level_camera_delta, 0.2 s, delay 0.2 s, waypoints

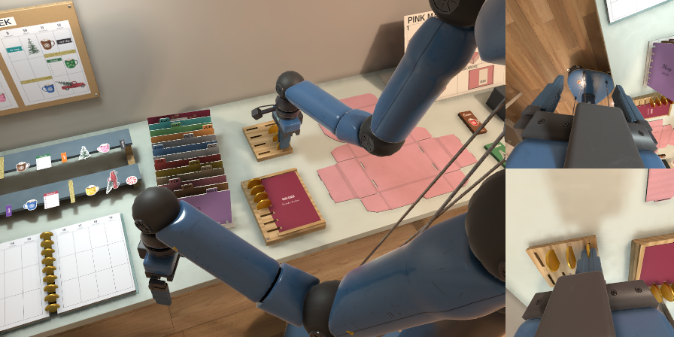R 125 996 942, 0 100 0, 35 0 -94, 4. L -134 822 413, 0 100 0, 17 0 99, 94. Base. Camera 1035, 2 77 64, 100 -3 0

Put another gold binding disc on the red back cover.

R498453495500501501496 L500500500 B500500500
